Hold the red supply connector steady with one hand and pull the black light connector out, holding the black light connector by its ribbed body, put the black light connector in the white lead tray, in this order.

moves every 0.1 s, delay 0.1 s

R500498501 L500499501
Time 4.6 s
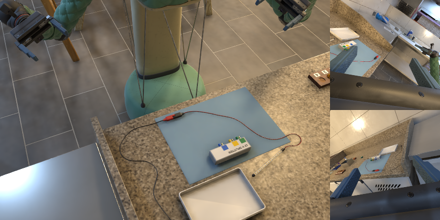C551 R414654434574507433434522429110e370734564 L582643460428507431433470568110e655724584

Le508492503
Le522480509
R501499502 Le531470514
Le532467514
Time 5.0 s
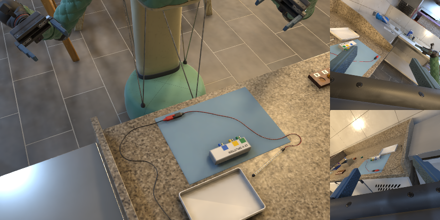C551 R414654434574507433434522429110e370734564 L582643460428507431433470568110e662717587

L501498502e531464513
Le530464512
Le527465510
Le525465508
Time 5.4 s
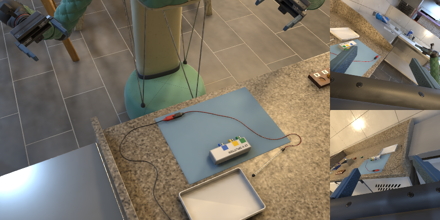C551 R414654434574507433434522429110e370734564 L582643460428507431433470568110e674703593

Le523464508
Le521465507
Le519464506
Le517467504
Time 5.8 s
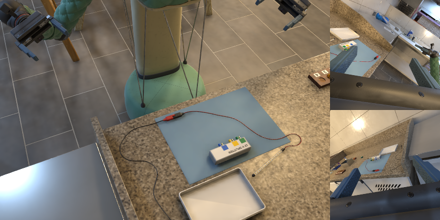C551 R414654434574507433434522429110e370734564 L582643460428507431433470568110e683687596

Le515468503
Le514470502
L500498501e512470501
Le509476500
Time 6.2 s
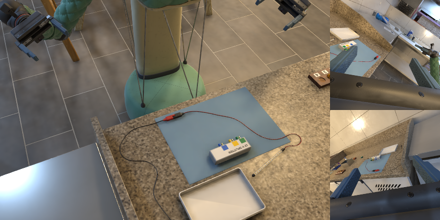C551 R414654434574507433434522429110e370734564 L582643460427507431433470568110e689674598

hold
L500499501
hold
hold
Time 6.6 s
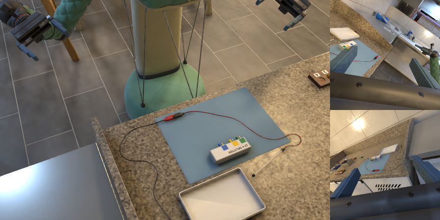C551 R414654434574507433434522429110e370734564 L583643460427507432433470568110e690671598

hold
R509501496499497502460 L492502496500501498460
R519503491499493504460 L485506490500502496460
R529506486499489507460 L477511483501504494460
R534508483499487508500 L473513480502505493462
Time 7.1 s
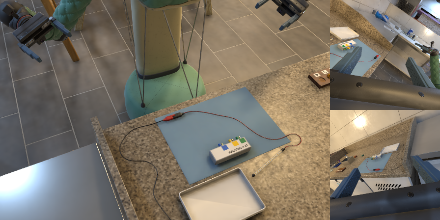C551 R421655431579510440439518423089e367732558 L578646456426511434434473570064e689675590

R539509482499486509460 L468515478501506491500
R541510482499485510474 L467516476501505490500
R541510482499484510500 L467517476501506490500e484512447
R541511482499484510500 L467518477502506490500e484509449
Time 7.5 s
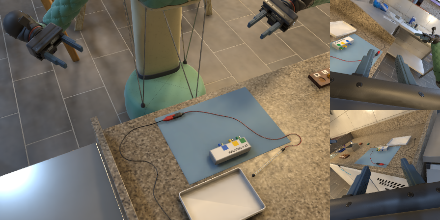C551 R436659424587519455452510413044e359725541 L566652447423520439436479574044e684681569

R542511482499485510500 L467519477502506490500e481508449
R543512483499485511500 L467519477502505490500e479508450
R541513484499485510500 L468519477501505491500e479506453
R542513484498484510500 L467520478501506491500
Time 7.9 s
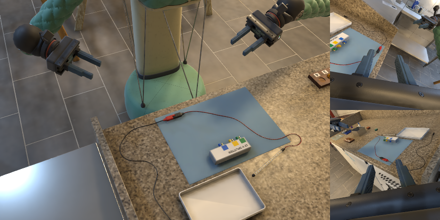C551 R453665416591532474472504404044e353715521 L553660436422533447440485578044e676684549

R541514485498484510500 L468521478502506490500
R540514485498484510500 L470521479502506490500
R541516486499484510500 L469522479501506490500
R540517487499485510500e518486445 L470523480501506491500
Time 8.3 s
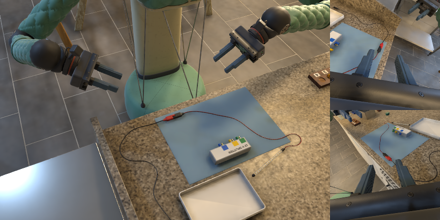C551 R470672410590544495495499400044e354705499 L539670426423545455446491583044e667685532

R539518488498485510500e526493447 L470523480501506491500
R540520489498485510500e532497449 L469526481502506490500
R538523491498485510500e535500454 L471527482502505490500
R538525494498485510500 L472528484501505490500
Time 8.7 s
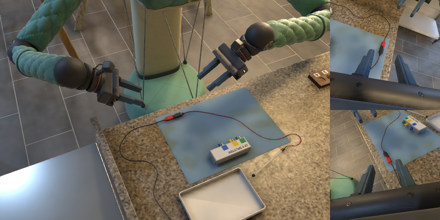C551 R486681405582556512516498401044e365703480 L527681417426556462452495588044e657684517

R534526498499485510500 L476527487501505491500
R528525501499487509500 L480524491501505493500
R520522503499490507500 L485520494501503494500
R514517505499493505500 L489515496500502495500
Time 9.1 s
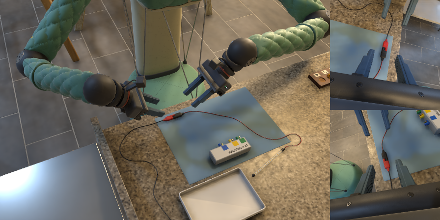C551 R499693404569567528537500407044e376704469 L517693411431565469458499591044e649684508

R507509504499496503500 L494507499
hold
R501498501
hold
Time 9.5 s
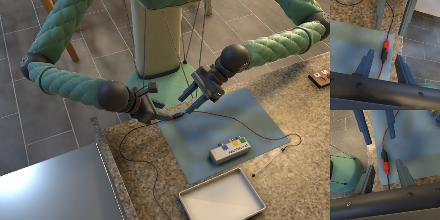C551 R501696404567569530540500409044e378704467 L515695411432567470459500591044e647684506

hold
hold
R500497502
L501497502
hold
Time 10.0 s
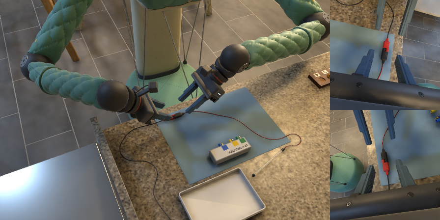C551 R501695405567569529540500408044e378704467 L515695411432567470459500591044e647684506

hold
hold
R504503503 L495503500500501500500
R507509505500500499500 L490509498
R508514506 L488514498
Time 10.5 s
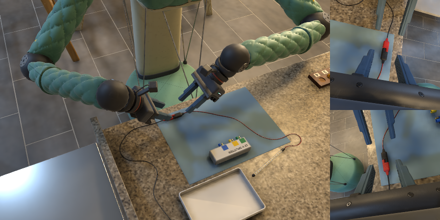C551 R502697405567568529540500408044e378705468 L514696410432567470460500592044e645685505

R507515505 L491515499
R506513504 L494514500
R505511503 L496512500
R503508502 L497509500
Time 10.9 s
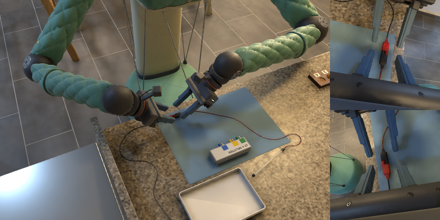C551 R505703407567568530540500409044e379708470 L510703409432567470460500592044e643688505

R502505502 L498506500
hold
hold
R500499501
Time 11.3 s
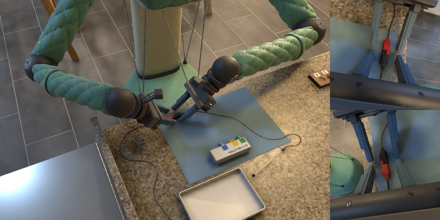C551 R505705407567568530540500408044e379708470 L510705409432567470460500592044e642689505

hold
R500499501500500500460 L500498501500501500460
R501498501500500500460 L500498501500501500460
R501498501500500500460 L500499501500500500460
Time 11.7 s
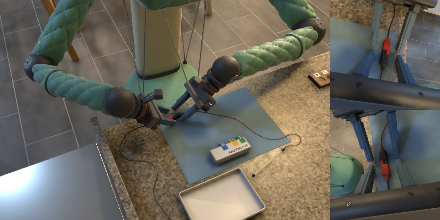C551 R505705407567568530540500408044e379708470 L509705409432567471461500592041e642689505

R500498501500500500462 L501499502500500500470
hold
R500498501
hold
L502499502
L504499503
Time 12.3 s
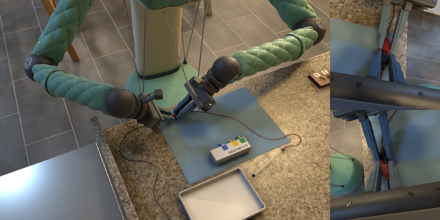C551 R505705407567568530540500408016e379708470 L509705409432567471461500592016e642689505

L506499504
L508499504500500500500
L511498505
L513498506
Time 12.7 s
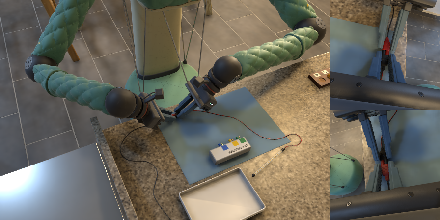C551 R506705407568567530540500409016e380709471 L511705410431566470461500592016e643690507

L515497507
L515496507
L508496504
hold
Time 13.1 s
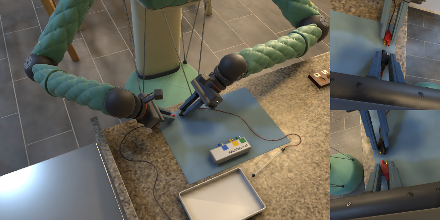C551 R505705407567568530540500408016e379708470 L516704412431567471461500592016e647689509

hold
hold
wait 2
R501498502 L501499502
hold
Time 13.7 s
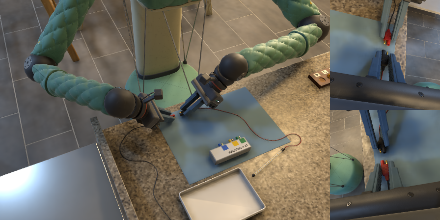C551 R505705407567568530540500409016e379708470 L516705412431567471461500592016e647689509

hold
L501498501
R501498501
hold
R501498501500500500528 L503492502
L507481502
L512470499500499500500
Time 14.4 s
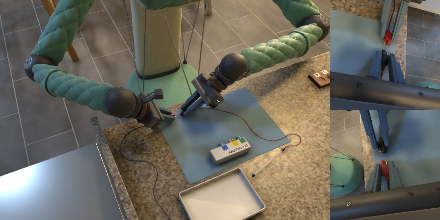C551 R505705407567568530540500409019e380708470 L516703412431567471461500592016e648688509

L516462493500498500500
R499493501e505502498 L519460483500496501500
R497484501e504499496 L520462474500495501500
R492473503e499493494 L520467466500495500500
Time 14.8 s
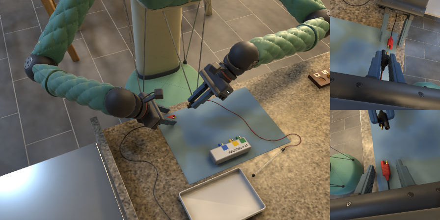C551 R505704407567568530540500408044e380708470 L523689407432566468457499590016e651680507

R486462506e493487493 L520470459499495500500
R479458511e486484497 L518479455499495500500
R474458517e480483502 L518483451499494501500
R473466520e478484507 L516489451499494501500
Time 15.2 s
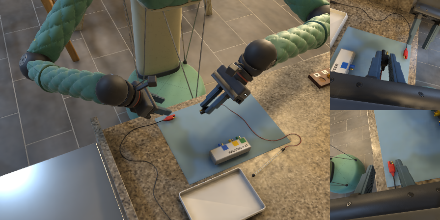C551 R497687411567568530540500408044e373701470 L532678387435566463450499587016e648673500

R475474520e479487509 L515494449499494500500
R483484514500500500500e487492507 L514500449499494500500
R492492508e496498502 L513505448499494500500
L512509449499494501500
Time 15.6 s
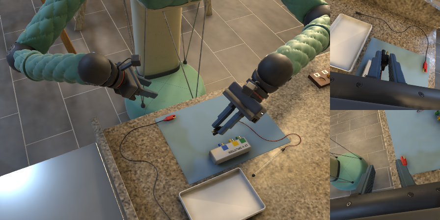C551 R489680416567568529540500408044e365697473 L537677368437565458444500583016e640670492

L511514449499494501500
L509520453499494500500
L507526456499494500500
L505530463499495500500
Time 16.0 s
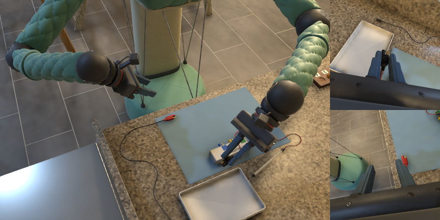C551 R489680416567568529540500408044e365697473 L542684347440565453438499579016e628670485

L503533472499496500500
L501532481
L500530488
L500524494
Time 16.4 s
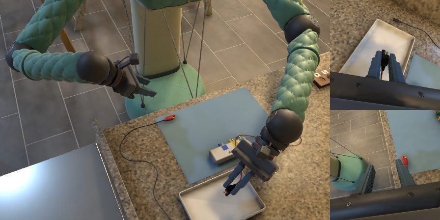C551 R489680416567568530540500408044e365697473 L543698336441564451435500576016e620673481

L499518498
L500511500
L500504501
hold
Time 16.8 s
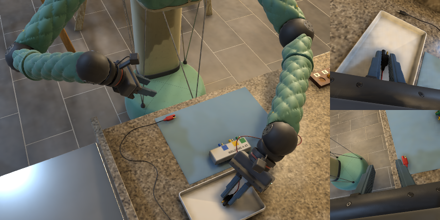C551 R489680416567568530540500408044e365697473 L542705335442564450435500576016e618675481

R500499501
hold
hold
L500499502500500500528
hold
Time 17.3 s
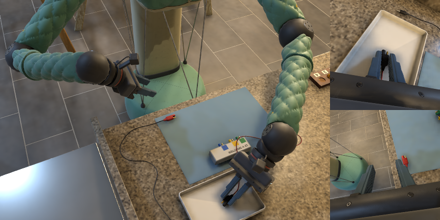C551 R489680416567568530540500408044e365697473 L542705335442564450435500576020e618675481

hold
L501498501
L501497501
L502491502
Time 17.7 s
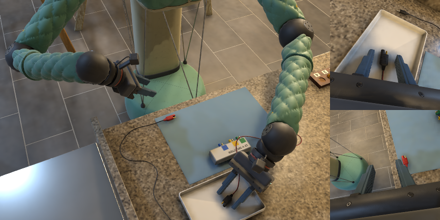C551 R489680416567568530540500408044e365697473 L542705335442564450435500576044e618675481

L503482505
L505472509
L506468513
L508465520
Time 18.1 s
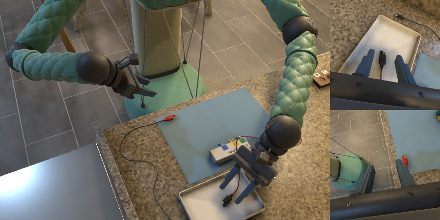C551 R489680416567568530540500408044e365697473 L544696338442564450435500576044e623672483

L510464526
L510467530
L509473531
L508480528
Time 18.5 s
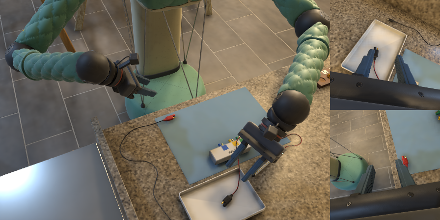C551 R489680416567568529540500408044e365697473 L548682350442564450435500576044e635669488

L506485522
L503492514
L502496506
hold
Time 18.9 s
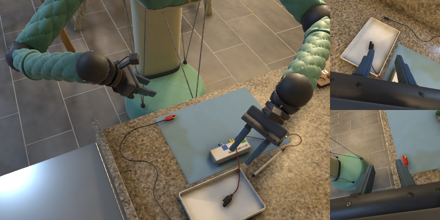C551 R489680416567568530540500408044e365697473 L549680355442564450435500576044e640668492

hold
hold
hold
hold
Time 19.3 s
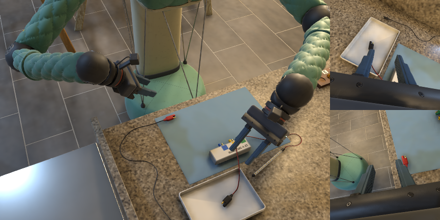C551 R489680416567568530540500408044e365697473 L549680354442564450435500576044e640668492

hold
hold
hold
hold
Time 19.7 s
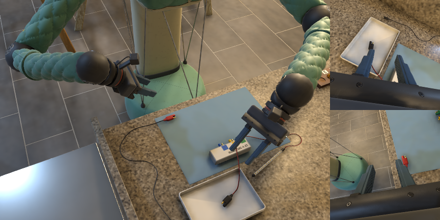C551 R489680416567568530540500408044e365697473 L549680354442564450435500576044e640668492

done
